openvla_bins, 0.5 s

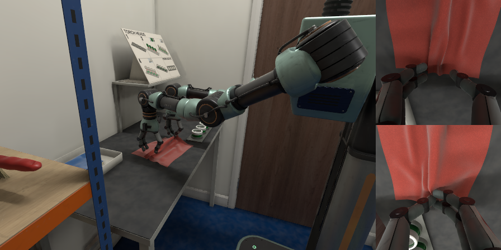R -79 50 1077, -4 94 35, -89 -19 41, 0, tips 0 -13 143, 12 -2 143, -12 -4 144. L -169 107 916, -4 94 34, 89 19 -42, 42, tips 0 30 145, 12 -29 146, -12 -29 146. Base. Camera 1216, 3 -94 -34

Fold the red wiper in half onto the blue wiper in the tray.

128 128 128 128 128 128 0 128 128 128 128 128 128 128 128 128 125 139 134 128 129 126 95 128 128 128 128 128 128 128 128 128 128 128 128
